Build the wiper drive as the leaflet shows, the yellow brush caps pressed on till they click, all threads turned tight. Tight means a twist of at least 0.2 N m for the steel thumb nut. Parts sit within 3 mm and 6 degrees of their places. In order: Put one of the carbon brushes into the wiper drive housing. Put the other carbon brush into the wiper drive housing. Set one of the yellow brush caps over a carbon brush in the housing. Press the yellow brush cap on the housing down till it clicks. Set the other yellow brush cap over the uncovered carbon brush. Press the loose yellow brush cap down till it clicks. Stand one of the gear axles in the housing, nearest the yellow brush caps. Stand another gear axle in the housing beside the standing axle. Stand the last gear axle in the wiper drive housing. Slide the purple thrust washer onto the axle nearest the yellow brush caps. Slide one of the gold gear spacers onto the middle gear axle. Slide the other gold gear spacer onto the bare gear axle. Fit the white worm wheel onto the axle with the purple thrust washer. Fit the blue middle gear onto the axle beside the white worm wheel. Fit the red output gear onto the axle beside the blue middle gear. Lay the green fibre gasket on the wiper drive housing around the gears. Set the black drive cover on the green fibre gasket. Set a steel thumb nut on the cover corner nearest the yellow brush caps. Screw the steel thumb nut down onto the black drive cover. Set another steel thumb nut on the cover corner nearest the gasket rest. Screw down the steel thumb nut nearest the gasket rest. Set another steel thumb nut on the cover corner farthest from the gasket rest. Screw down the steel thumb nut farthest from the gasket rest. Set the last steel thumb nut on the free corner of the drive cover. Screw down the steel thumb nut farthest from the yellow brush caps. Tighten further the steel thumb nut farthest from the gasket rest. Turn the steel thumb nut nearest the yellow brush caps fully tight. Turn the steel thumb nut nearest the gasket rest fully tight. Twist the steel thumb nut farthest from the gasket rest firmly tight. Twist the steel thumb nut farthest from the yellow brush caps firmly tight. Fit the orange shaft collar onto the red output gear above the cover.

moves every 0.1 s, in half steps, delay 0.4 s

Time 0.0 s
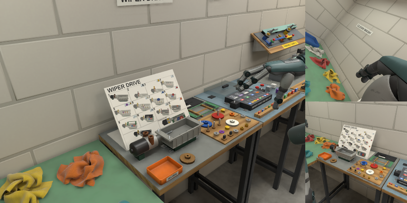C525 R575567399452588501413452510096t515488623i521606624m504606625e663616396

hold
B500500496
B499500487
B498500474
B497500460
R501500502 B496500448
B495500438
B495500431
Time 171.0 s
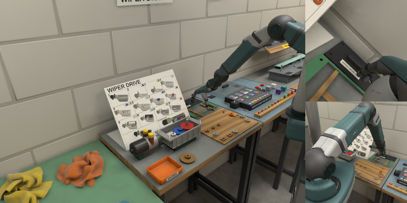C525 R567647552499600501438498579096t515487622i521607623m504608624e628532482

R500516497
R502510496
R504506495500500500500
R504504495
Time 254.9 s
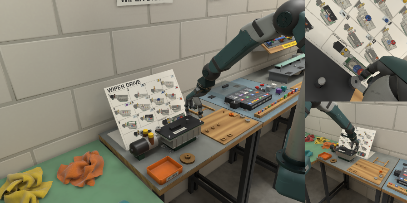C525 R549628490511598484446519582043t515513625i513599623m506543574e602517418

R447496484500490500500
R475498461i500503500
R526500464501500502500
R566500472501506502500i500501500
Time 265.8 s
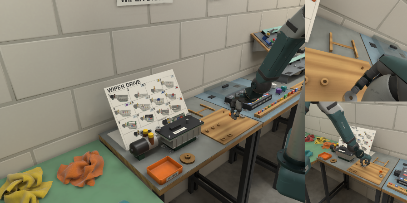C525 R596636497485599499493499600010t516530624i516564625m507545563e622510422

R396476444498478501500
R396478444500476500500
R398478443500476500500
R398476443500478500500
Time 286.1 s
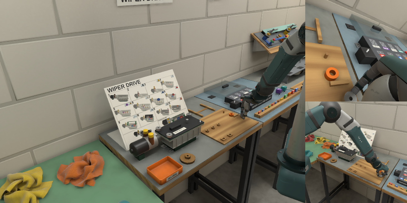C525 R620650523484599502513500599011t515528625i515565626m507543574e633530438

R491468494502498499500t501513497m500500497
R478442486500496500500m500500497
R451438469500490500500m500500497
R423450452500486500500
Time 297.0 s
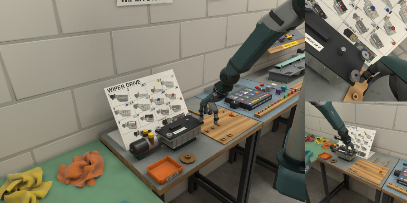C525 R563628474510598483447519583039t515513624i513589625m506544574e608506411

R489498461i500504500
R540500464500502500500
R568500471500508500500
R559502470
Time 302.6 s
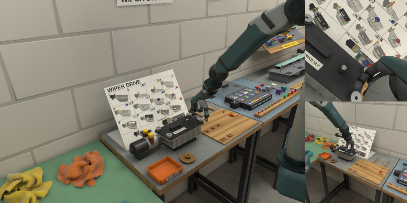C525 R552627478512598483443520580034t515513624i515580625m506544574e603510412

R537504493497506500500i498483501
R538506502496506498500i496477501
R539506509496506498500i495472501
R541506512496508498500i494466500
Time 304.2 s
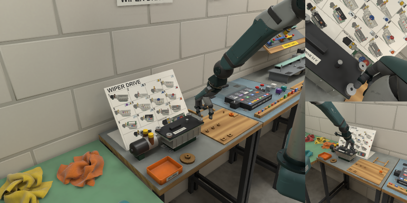C525 R557623477511598483445521581033t515513624i515579625m506544574e606506410

R502512499
R502522499
R503524500
R506518501500502500500
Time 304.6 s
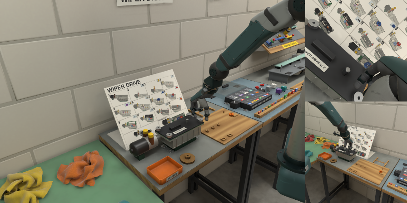C525 R551623474512598483442521579034t515513624i515580625m506544574e604507410

R513510505
R517504507500504500500
R525502507500504500500
R532500504500506500500
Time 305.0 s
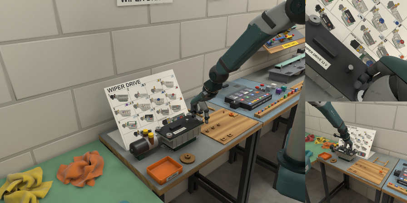C525 R552627475512598483442521579034t515513624i515580625m506544574e603509411

R541500502500508500500i498499500
R546502506i496496500
R542504507499506498500i494490500
R535504507i493482500
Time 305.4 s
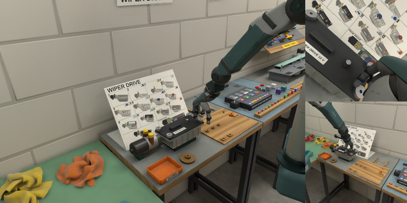C525 R554628475512598483444520580035t515513624i518583625m506544574e604509412

Ri495475500
Ri500475500
R501500494i502483499
R499500513500502500500i501495500
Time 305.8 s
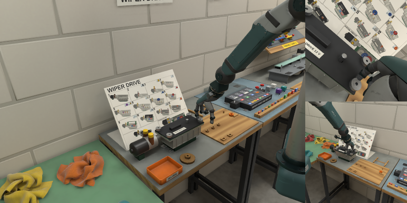C525 R559628476511598484446519582043t515513624i516598624m506544574e606507411

R504500536500504500500i501506501
R484500539500500500500i500509501
R449500524500494500500i500507500
R443498496500490500500
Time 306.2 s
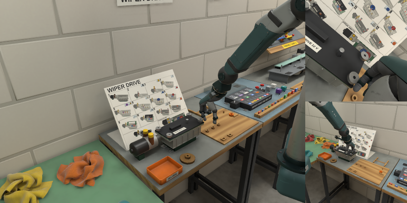C525 R561628476511598483447520582029t515513624i514571624m506543574e607507412

R463498470500490500500
R511498460500498500500
R557500466501506502500
R566500472500508500500
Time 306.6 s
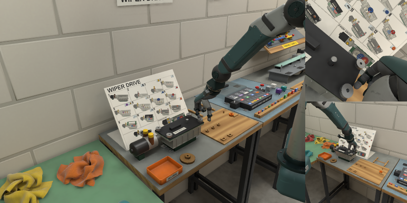C525 R555628482511598483446521582033t515513624i515579625m506543574e605511415

R555504470497506500500i498488501
R533504498496506498500i498475502
R515504541496508498500i499465503
R503504549i502466501
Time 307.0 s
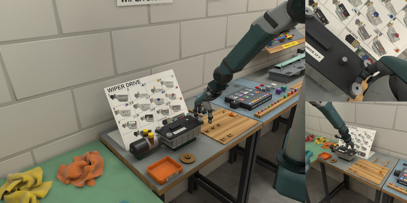C525 R558628476511598484445519582042t515513624i517596624m506544574e605508412

R498502531i501492500
Ri500505500
Ri500509501
Ri500507500
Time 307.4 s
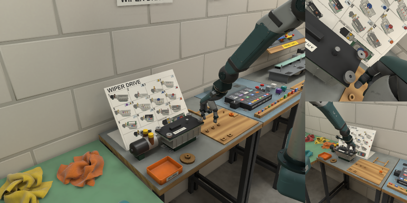C525 R562628480510598483449520584032t515513624i514576625m506543574e607507413

hold
R500492500
R499468498
R487452495500498500500
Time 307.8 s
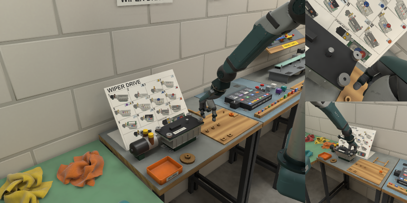C525 R562628482511598482449521584033t515513624i515578626m506543574e607509415

R460464485500492500500
R443490479500488500500
R453520482500490500500
R473532490
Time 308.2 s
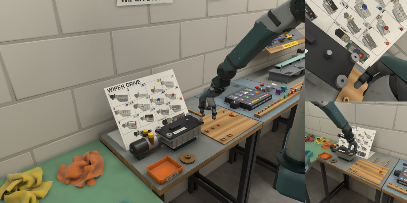C525 R562624482511598482449520584034t515513624i515580625m506544574e608508413

R488522494500498500500
R498510497
R505512497
R513518493500502500500
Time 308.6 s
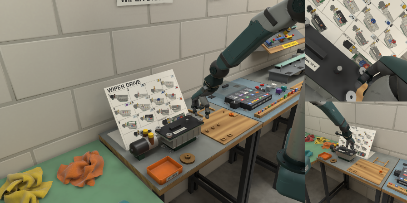C525 R553623478512598483444521580034t515513624i515580625m506544574e605508411

R526512489500504500500
R534504483500504500500
R538502480500504500500
R538504485i498491500
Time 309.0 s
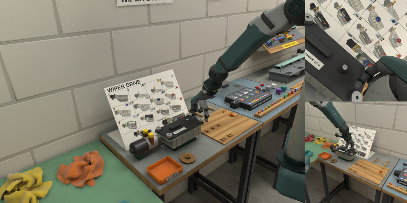C525 R552627477512598483443521580034t515513624i515580625m506544574e603510412

R537504493497504500500i498484501
R537504500496506498500i497478501
R537506508496508498500i496472501
R539506514i494468500
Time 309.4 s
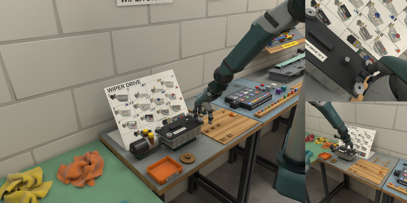C525 R556628474511598484445519581041t515513624i518595624m506544574e605507411

R541504520496508498500i493464499
R542498521496510498500i493460498
R538490519i494458496
R505476511500502500500i501481497
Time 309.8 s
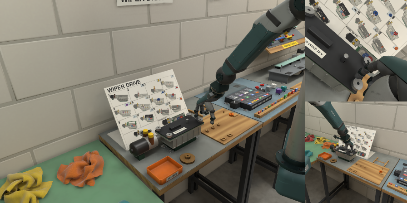C525 R558628475511598484446519582044t515513624i522599624m506544574e606506411

R471474501500496500500i499511502
R451480486500490500500i499519503
R443490475500488500500i499517502
R447500474500488500500i500508501
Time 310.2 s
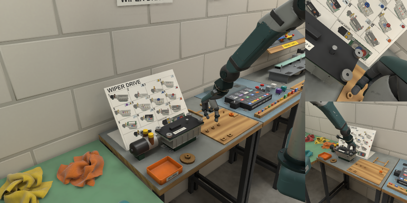C525 R564626479510598482449520584024t515513624i516561622m506543574e608507412

R467504484
R489502495
hold
R502498499
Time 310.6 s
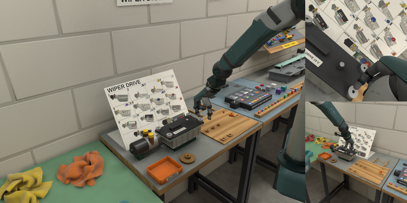C525 R554623475511598483443520580033t515513624i515578625m506544574e606506410

hold
hold
R503508500
R504520502
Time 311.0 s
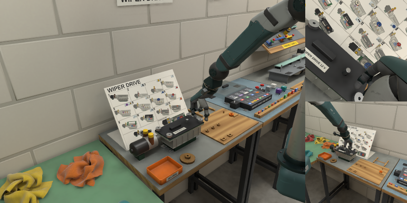C525 R551623474512598483442520579034t515513624i515580626m506544574e604507410

R506524501
R506520501
R510512503500502500500
R516506508500504500500
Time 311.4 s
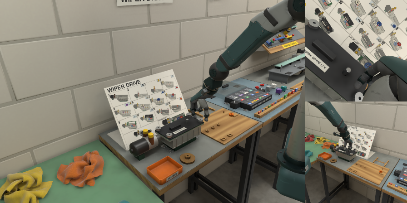C525 R551624474512598484442520579034t515513624i515580626m506544574e604507410

R523502508500504500500
R530500503500506500500
R538500502499506498500
R546502506499508498500i498497499
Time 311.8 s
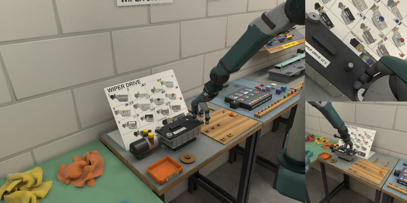C525 R553628475512598483443520579034t515513624i515580626m506544574e603509412

R544504510i494494499
R538504512i491490499
Ri489486499
Ri489483499
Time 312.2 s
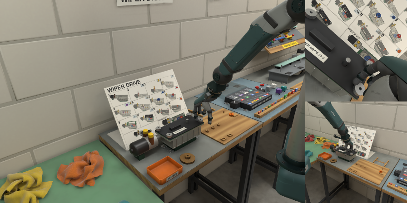C525 R555628475512598483444520581037t515513624i520586626m506544574e605508411

R535504514497508500500i489481499
R540504515i489480498
R551504520497512500500i489478498
R556504524i489477498
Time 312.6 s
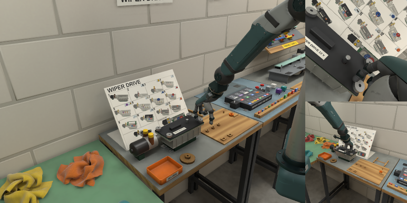C525 R557628474512598484444520581039t515513624i523590625m506544574e605507411

R556504526497512500500i488475497
R552504532i486473497
R548504537497512500500i485472496
R547504535i484472495
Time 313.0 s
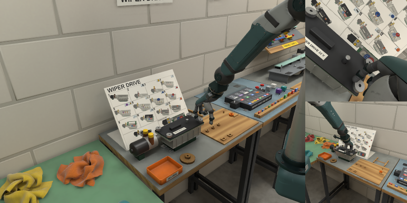C525 R557628474511598484445520581039t515513624i524589626m506544574e606507411

Ri484473494
R553504529
Ri484475494
hold
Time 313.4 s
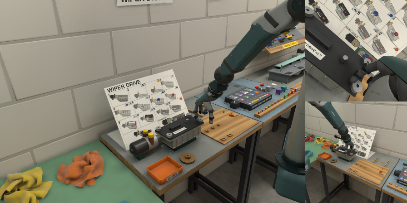C525 R557628476511598484446519582036t515513624i527583626m506544574e606508412

R553502529
R550504535497512500500i484475494
R545504542i485475494
R541502547497510500500
R539500548i485480494
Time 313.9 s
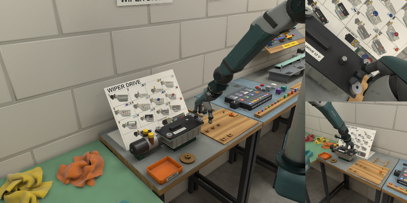C525 R556628476511598484446520582034t515513624i527581626m506544574e605508412

R544494545i485484495
R549490541i485488495
Ri491488496
R511498505i496510502
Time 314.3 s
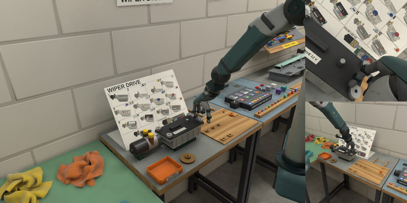C525 R555628478512598482446521582030t515513624i526572625m506544574e604510413

R494500499i498517503
R498500501500500500500i499515502
Ri501509501
R503500500
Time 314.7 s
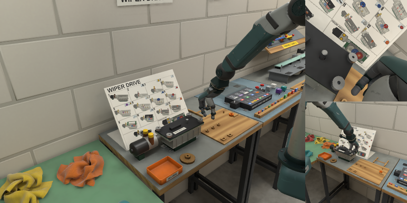C525 R561627484510598482450521584025t515513624i516562622m506543574e607510416

R500496500
R491472491500496500500
R478448479500492500500
R450454457500486500500
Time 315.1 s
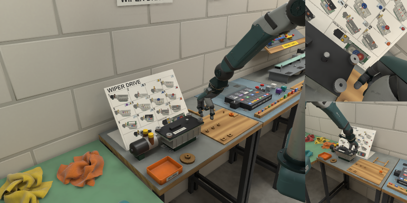C525 R560627484510598482450521584033t515513624i515579625m506544574e606510415

R424478439500480500500
R410496429500478500500
R405502426500476500500
R406504424500476500500
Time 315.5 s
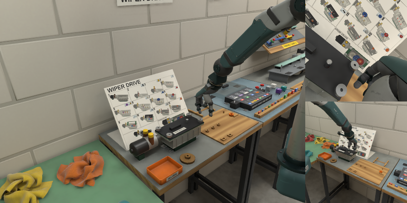C525 R557620481511598483447521582034t515513624i515580625m506544574e607508412

R406504424500478500500
R406506424500478500500
R406508424500478500500
R423522437500482500500
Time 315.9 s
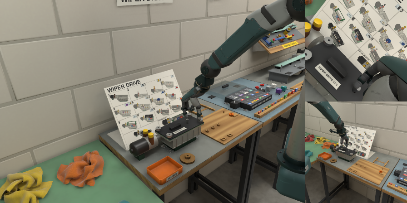C525 R539619467514598485434521572034t515513624i515580625m506544574e601506406

R446534455500488500500
R476538473
R499528488
R521516495501504502500
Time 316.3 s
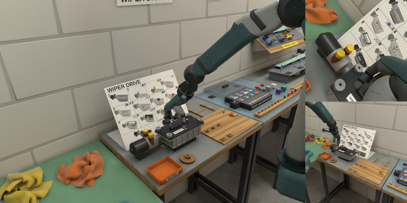C525 R523621454517598487424521562034t515513624i515580625m506544574e592509401

R535506494
R540502494500504500500
R543502494499504498500i498494500
R538504502499504498500i498487500
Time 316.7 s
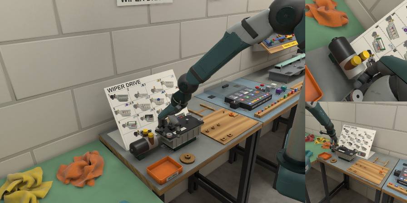C525 R516627448518598488421521557034t515513624i515580625m506544574e587513401

R534504510499506498500i497480500
R533506518i496474500
R535506524498508497500i495470500
R534504530i495466499
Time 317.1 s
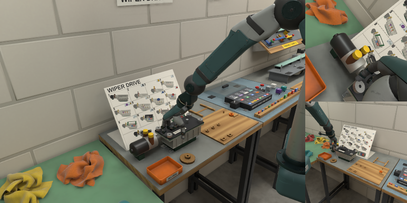C525 R521628446516598488422519559043t515513624i519597624m506544574e589510399

R531500529498508497500i497462499
R511488519i502471497
R493480515499502498500i499503501
R476476497499496498500i499515502
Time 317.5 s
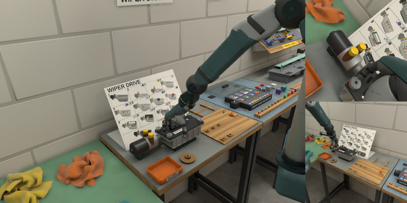C525 R523628449515598488423519561042t515513624i515597624m506544574e590509400

R464476477500492500500i499516502
R455486458500488500500i500509501
R454498457500488500500
R469504471
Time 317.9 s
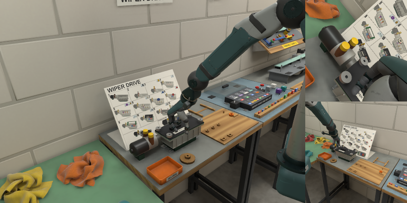C525 R525626453516598487425521563027t515513624i515567624m506543574e592510402

hold
hold
hold
R502512499
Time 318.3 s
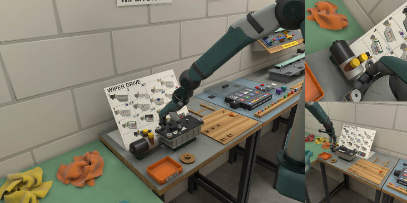C525 R517623446517598488421521557033t515513624i515580626m506544574e589510398

R504522499
R506524501
R505518504500502500500
R510510507500504500500
